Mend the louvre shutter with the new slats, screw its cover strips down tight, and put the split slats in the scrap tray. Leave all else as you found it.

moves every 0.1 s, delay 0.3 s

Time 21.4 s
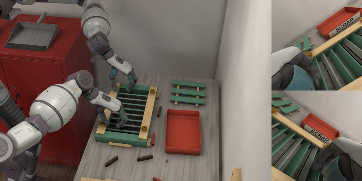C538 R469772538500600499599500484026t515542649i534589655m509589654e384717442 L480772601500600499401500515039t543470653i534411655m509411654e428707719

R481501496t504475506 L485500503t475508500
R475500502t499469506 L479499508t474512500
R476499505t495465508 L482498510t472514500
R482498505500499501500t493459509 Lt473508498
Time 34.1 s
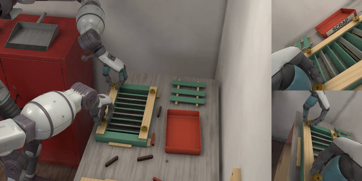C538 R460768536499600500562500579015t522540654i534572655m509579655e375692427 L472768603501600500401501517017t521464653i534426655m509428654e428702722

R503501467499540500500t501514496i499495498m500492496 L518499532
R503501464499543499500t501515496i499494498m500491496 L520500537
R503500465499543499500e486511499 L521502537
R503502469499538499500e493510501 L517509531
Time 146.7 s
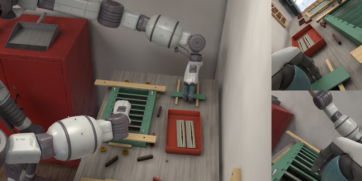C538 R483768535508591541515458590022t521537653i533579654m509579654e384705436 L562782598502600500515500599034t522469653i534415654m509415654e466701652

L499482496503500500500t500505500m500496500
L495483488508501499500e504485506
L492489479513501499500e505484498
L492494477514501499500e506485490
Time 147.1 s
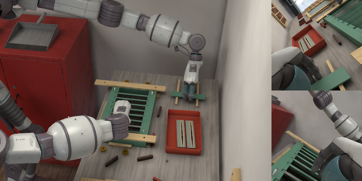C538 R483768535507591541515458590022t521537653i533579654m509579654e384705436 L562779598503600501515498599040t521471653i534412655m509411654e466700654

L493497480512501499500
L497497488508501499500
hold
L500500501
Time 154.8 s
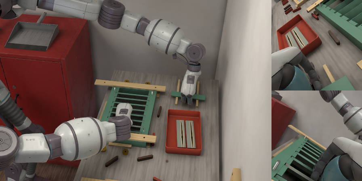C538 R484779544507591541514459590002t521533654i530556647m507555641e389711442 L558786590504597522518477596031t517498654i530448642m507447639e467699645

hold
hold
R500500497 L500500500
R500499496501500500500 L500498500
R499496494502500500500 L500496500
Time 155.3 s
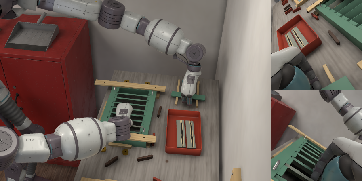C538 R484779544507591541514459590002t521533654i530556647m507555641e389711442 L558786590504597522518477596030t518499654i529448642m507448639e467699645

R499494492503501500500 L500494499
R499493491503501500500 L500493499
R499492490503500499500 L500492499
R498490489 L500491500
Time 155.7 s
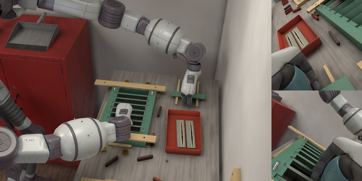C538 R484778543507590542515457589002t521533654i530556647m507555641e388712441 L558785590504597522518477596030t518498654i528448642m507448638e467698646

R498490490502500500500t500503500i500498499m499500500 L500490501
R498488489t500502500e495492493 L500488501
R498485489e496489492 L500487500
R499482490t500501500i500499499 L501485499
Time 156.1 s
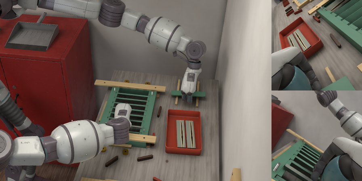C538 R484774539508589545514454588003t521532654i530556647m507554641e385711439 L558781590504597522518477596030t518498654i528448642m507448638e468697648

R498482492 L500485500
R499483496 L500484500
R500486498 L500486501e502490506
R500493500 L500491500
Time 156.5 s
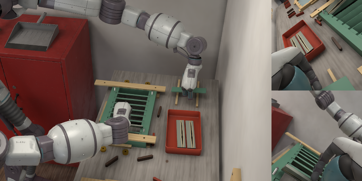C538 R483767535508589546515454587002t521532655i530555646m506554641e383707436 L558775590504597522518477596030t518498654i528448642m507448638e468694651

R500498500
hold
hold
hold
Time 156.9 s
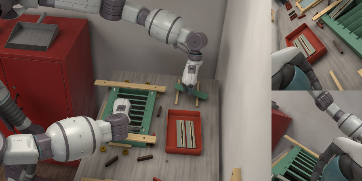C538 R483764535508589546514454587001t521533654i530555646m506554641e383706435 L558771590504597522518477596015t519487655i529451640m508452635e469692652

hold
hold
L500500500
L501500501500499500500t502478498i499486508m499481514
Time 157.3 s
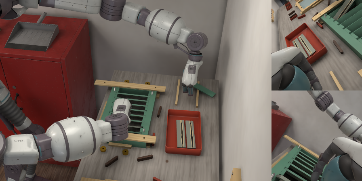C538 R483764535508589546514454587001t521533654i530555646m506554641e383706435 L558771590504597522518477596014t519486655i529452640m508452635e469692652

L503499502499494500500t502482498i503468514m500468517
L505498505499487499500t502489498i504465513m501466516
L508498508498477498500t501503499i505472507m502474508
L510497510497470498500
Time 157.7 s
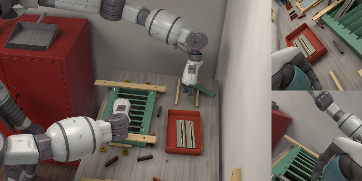C538 R483764535508589546514454587001t521533654i530555646m506554641e383706435 L559771590503597522515478596014t521471654i528438648m507436647e468692653

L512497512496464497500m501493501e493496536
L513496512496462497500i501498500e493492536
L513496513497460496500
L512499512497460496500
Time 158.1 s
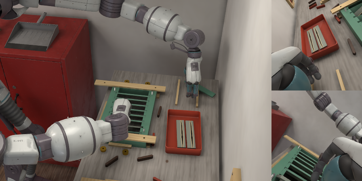C538 R483764535508589546514454587001t521533654i530555646m506554641e383706435 L562770594498598520477480595043t522474653i533411655m509410655e466691664

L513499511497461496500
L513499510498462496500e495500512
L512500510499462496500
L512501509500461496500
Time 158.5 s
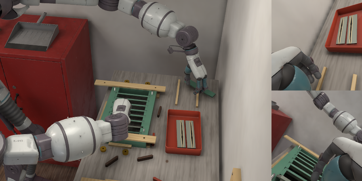C538 R483764535508589546514454587001t521533654i530555646m506554641e383706435 L567769599493599513429486569044t521474653i534410654m509409655e464688675

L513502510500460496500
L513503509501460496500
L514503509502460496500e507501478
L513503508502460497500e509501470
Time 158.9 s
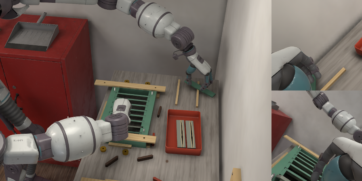C538 R483764535508589546514454587001t521533654i530555646m506554641e383706436 L572770603492599508403490522044t521474653i534410654m509409655e464688675

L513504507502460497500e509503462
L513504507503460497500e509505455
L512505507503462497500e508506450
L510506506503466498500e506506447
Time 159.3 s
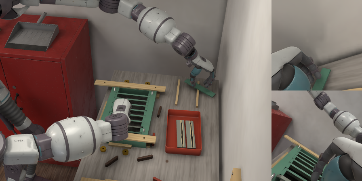C538 R483764535508589546514454587001t521533654i530555646m506554641e383706435 L577771606493600504406494467044t521474653i534410654m509409655e467689664

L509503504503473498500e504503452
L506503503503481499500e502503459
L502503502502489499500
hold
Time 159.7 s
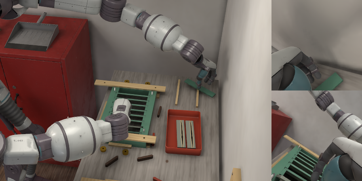C538 R483763535508589546514454587001t521533654i530555646m506554641e383706435 L582773608494600503431498427044t521474653i534410654m509409655e469691645

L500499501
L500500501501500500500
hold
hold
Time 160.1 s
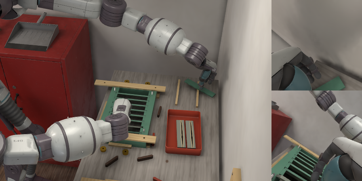C538 R483764535508589546514454587001t521533654i530555646m506554641e383706435 L582773609495600503439499421044t521474653i534410654m509409655e469692639

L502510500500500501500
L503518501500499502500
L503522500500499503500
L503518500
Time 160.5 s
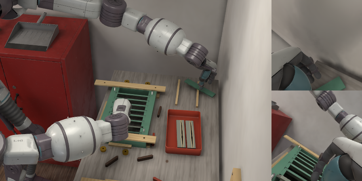C538 R483764535508589546514454587001t521533654i530555646m506554641e383706435 L583774609494600504439500421044t521474653i534410654m509409655e469692638

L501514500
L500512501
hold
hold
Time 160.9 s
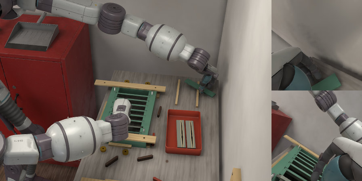C538 R483764534508589546514454587001t521533654i530555646m506554641e383706435 L584782609491600504439497420044t521474653i534410654m509409655e468696628

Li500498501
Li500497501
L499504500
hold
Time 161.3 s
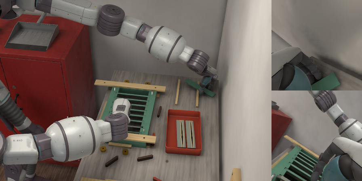C538 R483764535508589546514454587001t521533654i530555646m506554641e383706435 L584783610492600504439498420044t521474653i534412654m509409655e468697627

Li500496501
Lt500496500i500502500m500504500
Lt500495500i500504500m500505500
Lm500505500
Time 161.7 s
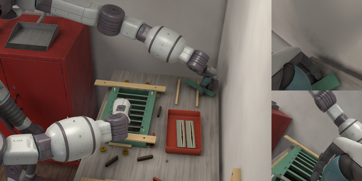C538 R483764535508589546514454587001t521533654i530555646m506554641e383706435 L584783609492600504439499420044t521474653i533412654m509409655e468697627

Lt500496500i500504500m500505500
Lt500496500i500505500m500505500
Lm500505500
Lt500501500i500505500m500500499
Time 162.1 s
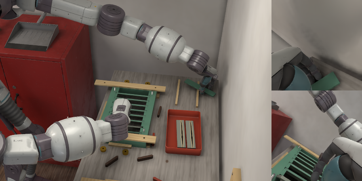C538 R483764535508589546514454587001t521533654i530555646m506554641e383706435 L584783610493600504440499420035t522470653i534414655m509415655e468697627

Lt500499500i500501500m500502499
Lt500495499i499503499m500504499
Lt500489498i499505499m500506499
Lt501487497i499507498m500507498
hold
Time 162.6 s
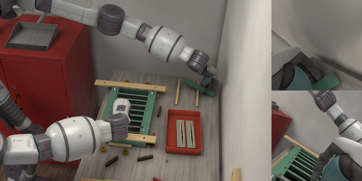C538 R483764535508589546514454587001t521533654i530555646m506554641e383706435 L584783610493600504440499420034t522470653i534415655m509417655e468697627

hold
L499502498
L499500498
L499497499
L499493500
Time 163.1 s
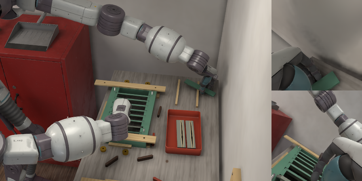C538 R483764535508589546514454587001t521533654i530555646m506554641e383706435 L584783610492600504440499420031t522468653i534416654m510417655e468697627

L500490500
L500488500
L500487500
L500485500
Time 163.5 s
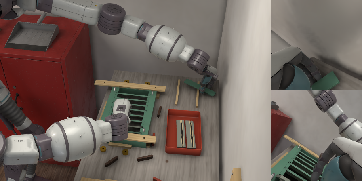C538 R483764535508589546514454587001t521533654i530555646m506554641e383706435 L584780609492600504439498420031t522468653i534416654m510417655e468696630

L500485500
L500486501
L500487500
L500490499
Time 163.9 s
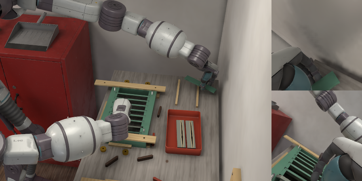C538 R483764535508589546514454587001t521533654i530555646m506554641e383706435 L584774609492600504439498420031t522468653i534416654m510417655e469693633

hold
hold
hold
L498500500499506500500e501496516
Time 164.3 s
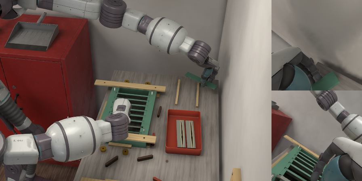C538 R483764535508589546514454587001t521533654i530555646m506554641e383706435 L584770609492600504439498420031t522468653i534416654m510417655e470691635

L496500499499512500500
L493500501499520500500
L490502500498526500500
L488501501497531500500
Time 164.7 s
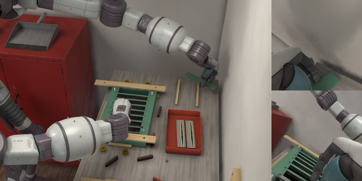C538 R483764534508589546514454587001t521533654i530555646m506554641e383706435 L583770609492600504433498425031t522468653i534416654m510417655e470690641

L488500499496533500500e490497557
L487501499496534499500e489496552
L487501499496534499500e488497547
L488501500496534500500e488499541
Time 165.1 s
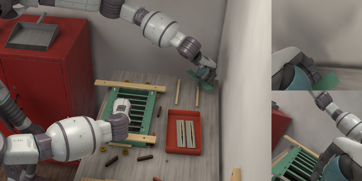C538 R483764535508589546514454587001t521533654i530555646m506554641e383706436 L579771609494600505409497458031t522468653i534416654m510417655e467690662

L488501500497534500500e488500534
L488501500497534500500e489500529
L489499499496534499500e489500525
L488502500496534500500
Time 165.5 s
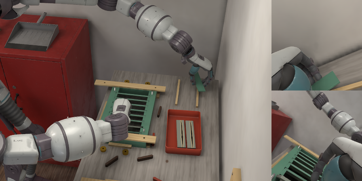C538 R483764535507589546515454587001t521533654i530555646m506554641e383706435 L574772608497600504400496504031t522468653i534416654m510417655e463689678

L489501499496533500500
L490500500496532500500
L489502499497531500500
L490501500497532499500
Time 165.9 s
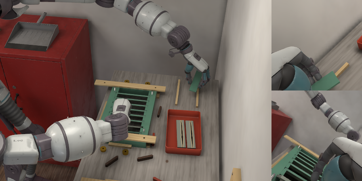C538 R483764535508589546514454587001t521533654i530555646m506554641e383706435 L570771608498600502413498549031t522468653i534416654m510417655e459690686

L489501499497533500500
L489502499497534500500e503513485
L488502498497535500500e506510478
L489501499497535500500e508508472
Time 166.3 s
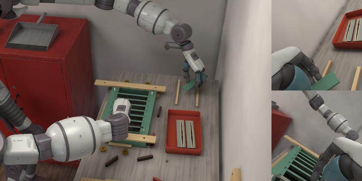C538 R483764535508589546514454587001t521533654i530555646m506554641e383706435 L565772608499600499443501582031t522468653i534416654m510417655e458696686

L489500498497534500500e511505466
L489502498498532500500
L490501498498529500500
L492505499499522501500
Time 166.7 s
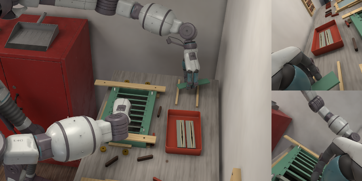C538 R483764535508589546514454587001t521533654i530555646m506554641e383706435 L561772607499600495488505599031t522468653i534416654m510417655e460699676

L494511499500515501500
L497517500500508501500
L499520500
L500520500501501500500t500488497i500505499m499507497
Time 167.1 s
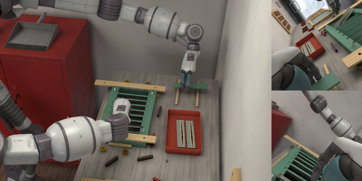C538 R483764535508589546514454587001t521533654i530555646m506554641e383706435 L557774606497600493519507598031t522468653i534416654m510417655e464700663

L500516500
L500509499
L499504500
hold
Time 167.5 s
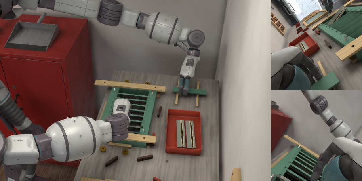C538 R483764535508589546514454587001t521533654i530555646m506554641e383706435 L557782606497600494523507597031t522468653i534416654m509418654e465702656

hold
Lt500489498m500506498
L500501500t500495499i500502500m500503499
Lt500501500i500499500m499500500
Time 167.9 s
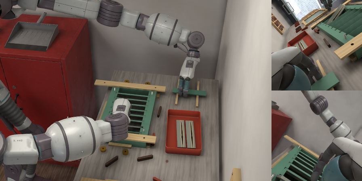C538 R483764535508589546514454587001t521533654i530555646m506554641e383706435 L557782606497600494523506597031t521468653i534416654m509417654e465703656

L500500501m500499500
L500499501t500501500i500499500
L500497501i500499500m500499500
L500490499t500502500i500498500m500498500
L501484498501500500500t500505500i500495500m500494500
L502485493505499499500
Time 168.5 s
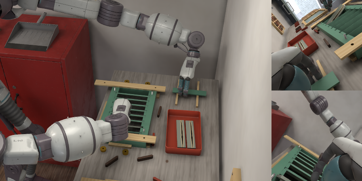C538 R483764535508589546514454587001t521533654i530555646m506554641e383706435 L557782606497600494523506597034t521470653i534414654m509416655e465702657

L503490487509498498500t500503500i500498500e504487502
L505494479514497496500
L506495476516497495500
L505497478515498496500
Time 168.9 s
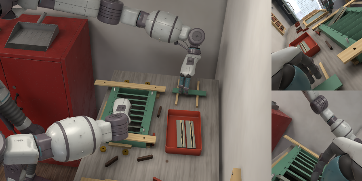C538 R483764535508589546514454587001t521533654i530555646m506554641e383706435 L557777605498600499522502598044t521474653i534410654m509410655e465699659

L504498485511498497500
L503498493506498498500
L501500498
hold
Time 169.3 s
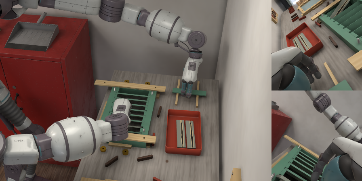C538 R483764535508589546514454587001t521533654i530555646m506554641e383706435 L560775597503598519518481596044t521474653i534410654m509410655e468694653

hold
hold
Lt499511500i498503500m498503501
Lt498513501i497507499m498507498
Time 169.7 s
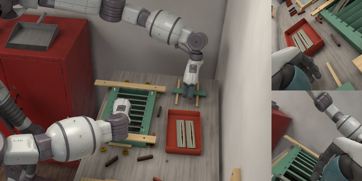C538 R483764535508589546514454587001t521533654i530555646m506554641e383706435 L560775596504597522516477596044t521474653i534410654m509410655e468694653

Lt498512501
Lt498509501i499507499m498507498
Lt499508500i500507498m499507497
Lt499507500i500507499m499506498
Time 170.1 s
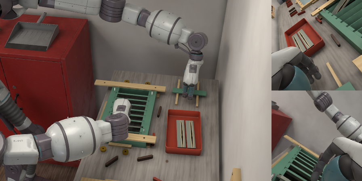C538 R483764535508589546514454587001t521533654i530555646m506554641e383706435 L560775596504597522516477596049t520484654i532415654m507414654e468694653

Lt499507499i499507498m500506497
Lt499505500i499507498m500506497
Lt499504500i499506498m500506497
Li500506498m500506497
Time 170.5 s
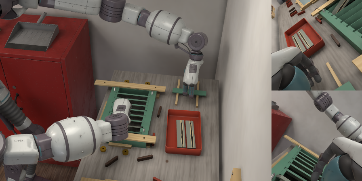C538 R483764535508589546514454587001t521533654i530555646m506554641e383706435 L560775596504597522516477596051t518493654i531423652m506422651e468694653

Lt499503500i500506498m500506497
Lt499504500i500506498m500506497
Li500506497m500506496
Lt500504499i499506497m501505497
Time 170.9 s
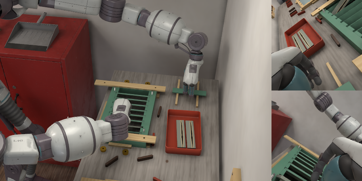C538 R483764535508589546514454587001t521533654i530555646m506554641e383706435 L560775596504597522516477596048t517498654i530431650m506429647e468694653

Lt500503499i499506497m501505498
Li499506497m501504499
Li500506497m500504498
Li500506497m500505498
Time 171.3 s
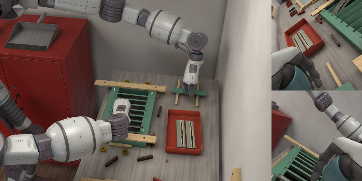C538 R483764535508589546514454587001t521533654i530555646m506554641e383706435 L560775596504597522516477596045t517503653i530438646m506436643e468694653

Li500505497m500504498
Li500505497m500504498
Lm500504498
Lm500504498
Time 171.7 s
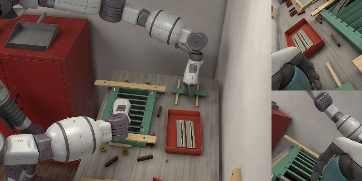C538 R483764535508589546514454587001t521533654i530555646m506554641e383706435 L560775596504597522516477596040t516504653i530446643m507442641e468694653

hold
Lt500499500
hold
hold
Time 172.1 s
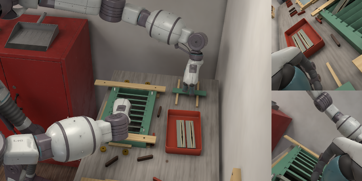C538 R483764535508589546514454587001t521533654i530555646m506554641e383706435 L560775596504597522516477596036t517504653i530449641m507447639e468694653

L500509500502501500500t500499501
L499518499503501500500
L499523499
L500520500t500504499
L500515501
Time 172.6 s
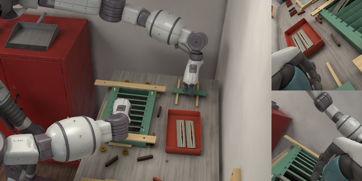C538 R483764535508589546514454587001t521533654i530555646m506554641e383706435 L560777596504597524517476596035t516503653i530450640m507447638e468695650

L500511502t500503499
L501507502
L501505501
L500503500
